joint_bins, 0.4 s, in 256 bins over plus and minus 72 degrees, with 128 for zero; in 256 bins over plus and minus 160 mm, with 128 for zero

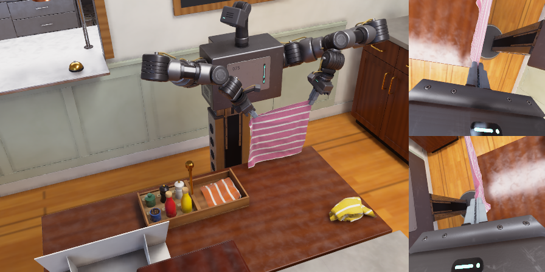R joints 128 37 -111 137 -31 20 -65, 348 -70 311, -12 57 -81, 99 -1 -15, 2. L joints 123 47 -93 135 -68 38 101, 351 200 313, -14 -29 -95, -99 1 15, 2. Torso joints 765. Base. Camera 1726 -731 1272, -78 25 -57, 33 94 -4

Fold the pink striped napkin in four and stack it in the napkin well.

122 126 125 121 127 129 120 9 122 126 124 120 126 123 119 9 128 128 128 128
